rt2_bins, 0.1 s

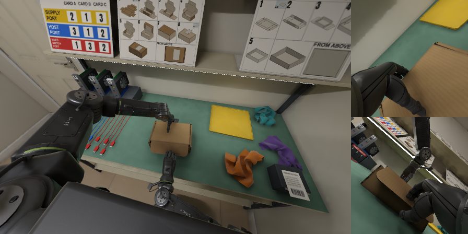R 364 115 48, 77 9 -64, 63 7 77, 33, tips 13 17 105, 18 62 105, 3 63 105, -10 62 102, -23 64 92. L 544 151 85, -22 -3 -97, -97 6 22, 81, tips 13 8 104, 18 -89 104, 3 -89 105, -11 -91 103, -23 -87 86. Base. Head 13 50. Camera 126 19 696, 63 15 -77, 23 -97 0

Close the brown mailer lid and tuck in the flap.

0 128 128 128 128 128 128 157 128 128 128 128 128 128 128 127 128 128 128 128 128 128 128 128 128 128 128 128 128 0 128 128 128 128 128 128 128 128 128 128 128 128 128 128 128 128 128 128 128 128
